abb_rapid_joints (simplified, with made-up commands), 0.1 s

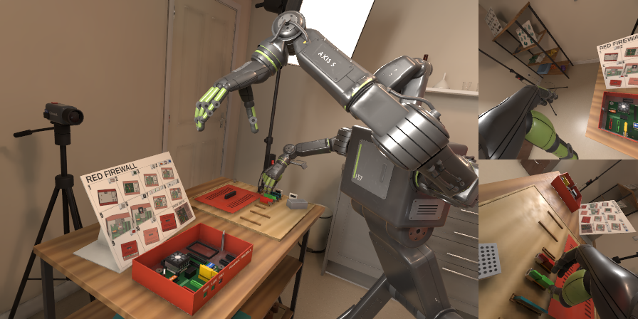R joints 99 131 -117 99 124 -53 -98, 188 -565 73, 20 -14 -97, 72 69 5, 20, tips 15 29 124, 23 64 125, 7 64 126, -10 40 66, -22 39 59. L joints 111 23 -69 72 71 -98 44, 577 120 479, 0 0 -100, -100 0 0, 96, tips 15 12 123, 21 -106 124, 4 -106 125, -13 -107 122, -28 -104 102. Torso joints 442. Base. Camera 708 723 568, -25 -93 -25, -97 23 11
T_ROB_R: MoveAbsJ [99.2,131.0,-117.5,99.3,124.0,-53.1,-98.4], v10, fine, tool0;
T_ROB_R: g_MoveTo 20.4;
T_ROB_R: Set_thumb [15.2,29.0,124.1];
T_ROB_R: Set_index [23.5,64.4,125.3];
T_ROB_R: Set_middle [6.7,64.4,125.7];
T_ROB_R: Set_ring [-9.6,40.1,66.0];
T_ROB_R: Set_little [-21.6,38.8,59.5];
T_ROB_L: MoveAbsJ [110.8,23.2,-69.4,71.6,71.3,-98.2,44.4], v10, fine, tool0;
T_ROB_L: g_MoveTo 96.0;
T_ROB_L: Set_thumb [15.1,12.0,123.1];
T_ROB_L: Set_index [21.1,-105.6,124.2];
T_ROB_L: Set_middle [4.0,-106.2,125.3];
T_ROB_L: Set_ring [-12.5,-106.9,121.5];
T_ROB_L: Set_little [-28.1,-104.4,102.2];
Set_torso [441.9];
Set_base [0.0,0.0,0.0];

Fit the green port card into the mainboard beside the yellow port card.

T_ROB_R: MoveAbsJ [98.6,131.0,-117.5,100.4,122.7,-52.0,-98.5], v50, fine, tool0;
T_ROB_R: g_MoveTo 20.3;
T_ROB_R: Set_thumb [15.4,28.9,124.1];
T_ROB_R: Set_index [23.4,64.5,125.5];
T_ROB_R: Set_middle [6.6,64.7,125.6];
T_ROB_R: Set_little [-21.4,38.8,59.5];
Set_base [0.0,0.1,0.0];
